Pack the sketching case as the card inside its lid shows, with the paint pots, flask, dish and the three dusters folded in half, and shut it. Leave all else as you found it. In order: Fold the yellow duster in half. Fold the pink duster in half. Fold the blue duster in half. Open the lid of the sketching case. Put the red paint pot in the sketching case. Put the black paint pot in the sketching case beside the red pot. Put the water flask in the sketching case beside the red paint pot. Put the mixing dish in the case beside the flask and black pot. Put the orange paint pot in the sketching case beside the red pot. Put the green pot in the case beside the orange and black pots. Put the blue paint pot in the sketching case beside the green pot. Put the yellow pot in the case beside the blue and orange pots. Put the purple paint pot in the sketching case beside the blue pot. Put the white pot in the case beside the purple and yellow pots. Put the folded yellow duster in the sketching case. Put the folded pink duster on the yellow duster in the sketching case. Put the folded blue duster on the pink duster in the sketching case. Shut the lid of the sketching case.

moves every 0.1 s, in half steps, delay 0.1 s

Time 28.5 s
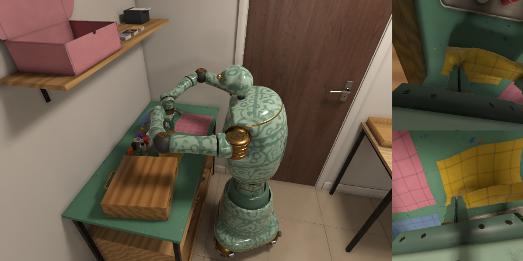C537 R457724542506600499476500403003e506652591 L448725504506600498525500597002e463662435

R486520505 L486518503
L494508502
hold
L502498500
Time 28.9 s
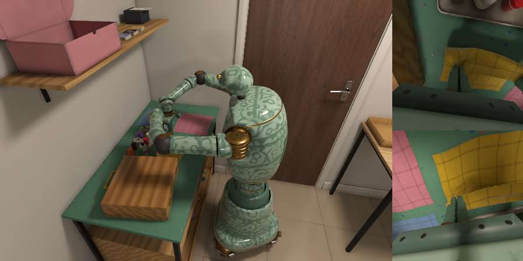C537 R455728543505600499476500403003e505656590 L445729505505600498525500597002e463665437

hold
R502500498500500502500 L502500498
R510500497 L510500497
R520502495502500502500 L520502495502500502500
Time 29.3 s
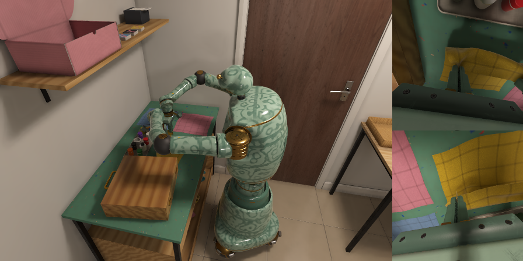C537 R455728542505600499476500403003e505656590 L445729505505600498525500597002e463665437

R530504492502500504500 L530504492502498504500
R535506489500500506500 L537506489502498504500
R537508489500500506500 L539508491500500506500
R537510489500500504500 L537510491500500504500
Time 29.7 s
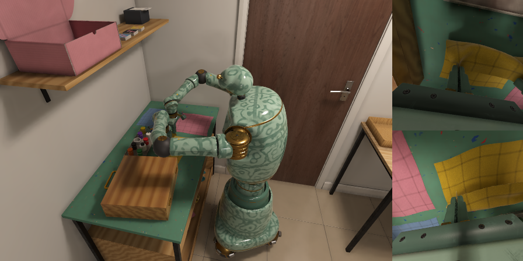C537 R462729541501600500476500403003e507655593 L452730503502600500524499597002e463665433

R537514487500500502500 L537512489500500502500
R537518489 L535516489
R535520491 L533520490500500500500
R533524492 L531524492
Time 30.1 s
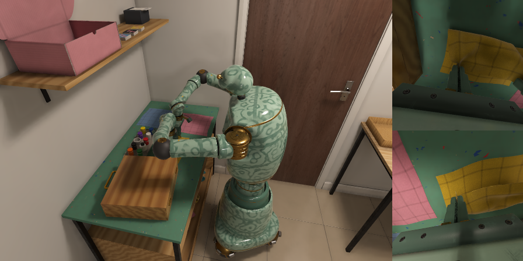C537 R469733538500600500476500403003e509657596 L460734501500600500524500597002e463666430

R531528490 L530526492
R527528490 L528528492
R526530492 L526532492
R524532494 L524532492
